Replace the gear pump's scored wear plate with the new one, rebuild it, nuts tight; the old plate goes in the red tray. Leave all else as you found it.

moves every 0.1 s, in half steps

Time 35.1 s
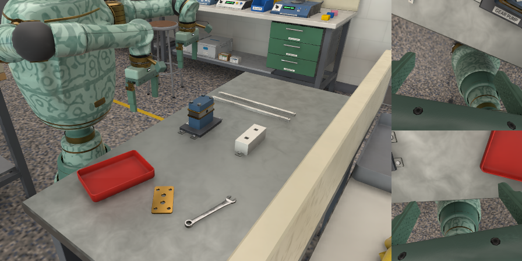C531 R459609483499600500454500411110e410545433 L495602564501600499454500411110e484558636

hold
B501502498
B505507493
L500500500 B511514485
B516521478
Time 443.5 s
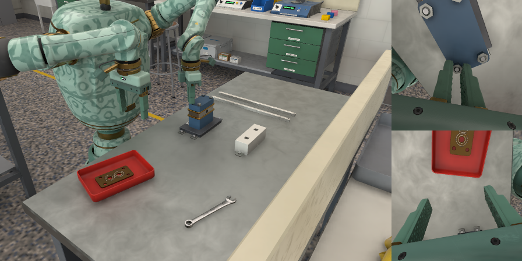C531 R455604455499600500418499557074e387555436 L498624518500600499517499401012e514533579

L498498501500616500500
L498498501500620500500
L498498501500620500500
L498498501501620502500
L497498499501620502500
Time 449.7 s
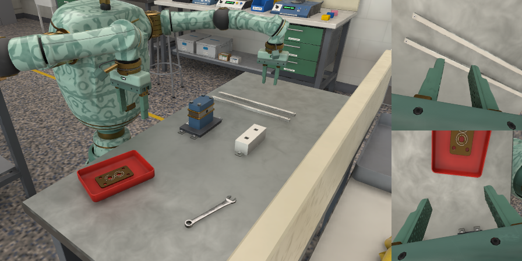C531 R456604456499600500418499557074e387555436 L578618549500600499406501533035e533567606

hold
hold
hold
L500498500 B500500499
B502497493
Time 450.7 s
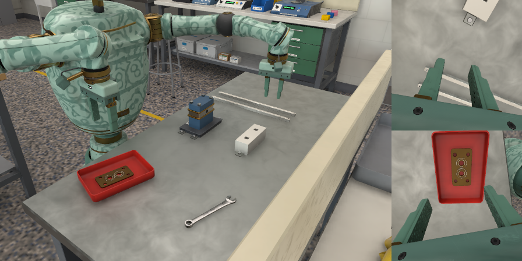C531 R435604438499600500428499569074e368555430 L571618511501600499410502543035e535567579

B516470430
B517468426
L496498500500500500500 B517468425
B517468426
B516470430
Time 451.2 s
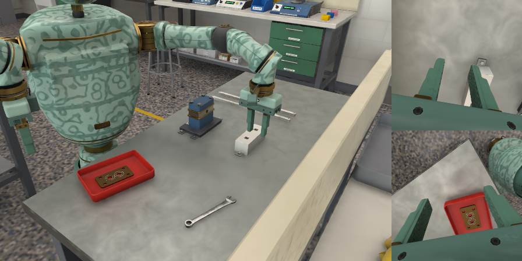C531 R393604415499600501450499587074e326555426 L544618448501600499425501566035e527567524

B514473436
B512477445
B511481455
B508486467
B505492480
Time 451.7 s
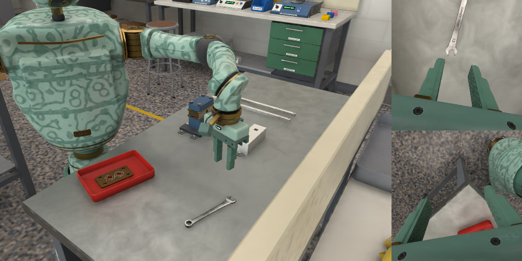C531 R363604407500600501466499594074e297555430 L518618413501600499438501578035e513567488

hold
hold
hold
L500498500
hold
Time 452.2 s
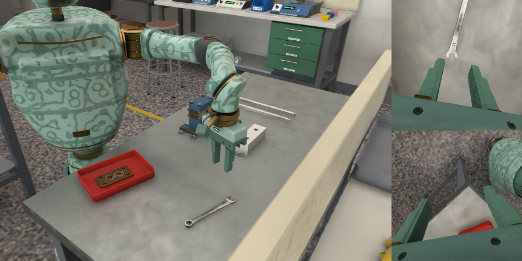C531 R363604408500600501466499594074e296555431 L517618413500600499438501579035e512567486

hold
hold
hold
hold
L501522502
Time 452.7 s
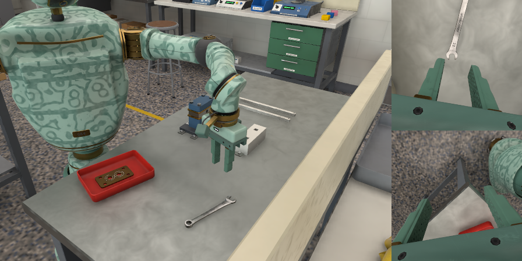C531 R363604408500600501466499594074e295555431 L517618413501600499438501579035e512567486

L502548504
L502572504
L502584504
L502574504
L502554504500498500500
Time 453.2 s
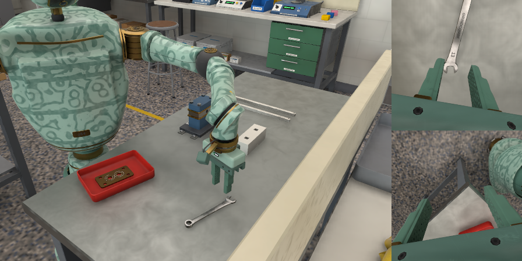C531 R363604408500600501466499594074e295555431 L518637413500600499438501578035e513577486

L499528503
hold
hold
hold
L488506490
L474514477498502501500
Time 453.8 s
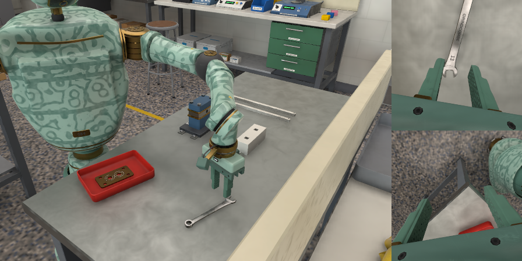C531 R363604408500600501466499594074e295555431 L517640413500600499437501578035e512579485

L458524463500504500500
L451532458500504500500
L453536462500504500500
L464532469
L480528483
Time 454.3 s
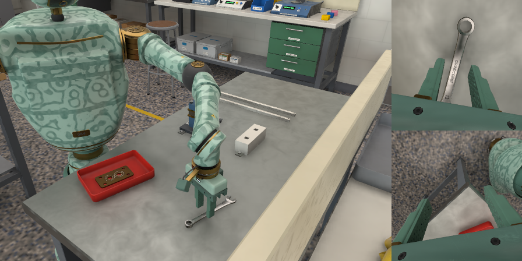C531 R363604408499600501466499594074e296555431 L506649403500600499440500580035e502584475

L495522494
L500514500
hold
hold
hold
L501498502500500500466
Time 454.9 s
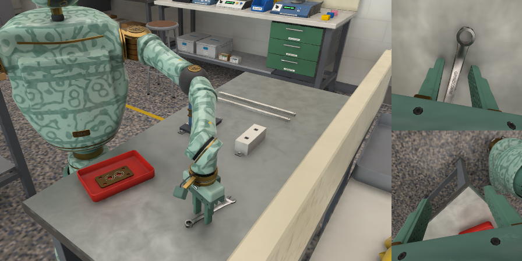C531 R363604408500600501466499594074e295555431 L505652402500600499440501580035e500586474

hold
hold
hold
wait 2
L498478501
L496456502e512472505
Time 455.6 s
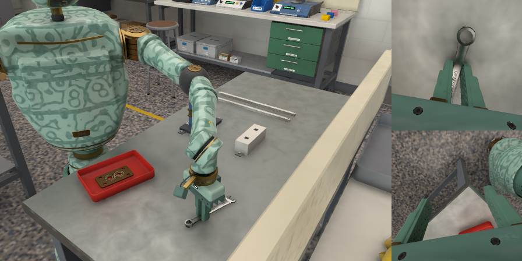C531 R363604408500600501466499594074e295555431 L505651402500600499440501580012e501585474

L488436507500502500500e517460511
L474424516500504500500e525456516
L453428527
L434444537501504502500
L422458541
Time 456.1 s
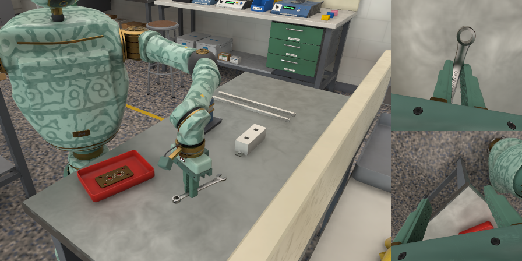C531 R363604408500600501466499594074e295555431 L496634407500600498442502581012e507574480

L417466544503504501500
L413472546
L413472546501504502500
L413472546500504500500
L415472545
